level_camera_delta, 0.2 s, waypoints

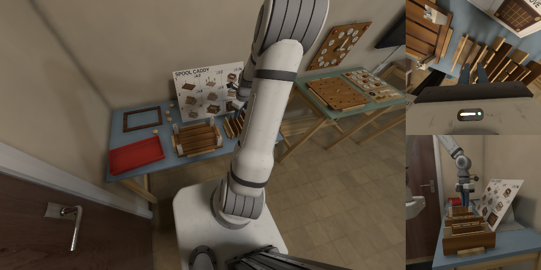R 192 608 553, 0 100 0, 67 0 74, 17. Base. Camera 738, 0 83 56, 100 0 0

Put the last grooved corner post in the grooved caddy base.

R524499497500519500500
